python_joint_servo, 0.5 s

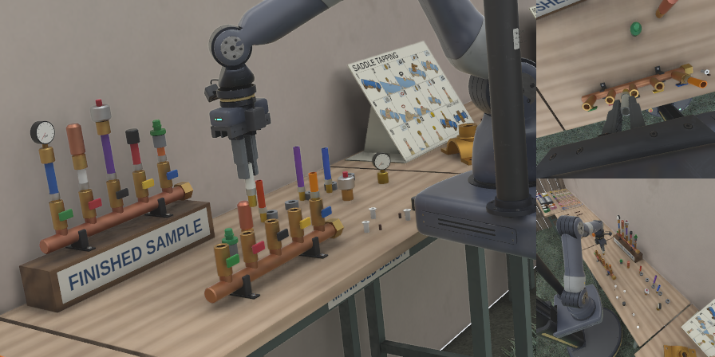R joints -61 37 77 -1 66 46, 302 428 202, 1 -1 -100, 25 -97 1, 14. Torso joints 507. Base. Camera -971 1297 562, 79 -57 -24, -60 -79 -13
arm.servo_j([-1.060, 0.649, 1.340, -0.012, 1.157, 0.809])
arm.gripper.move(0.014)
torso.move(0.507)
base.move(0.000, 0.000, 0.000)

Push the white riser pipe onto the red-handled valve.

arm.servo_j([-1.162, 0.731, 1.269, -0.007, 1.146, 0.909])
arm.gripper.move(0.000)
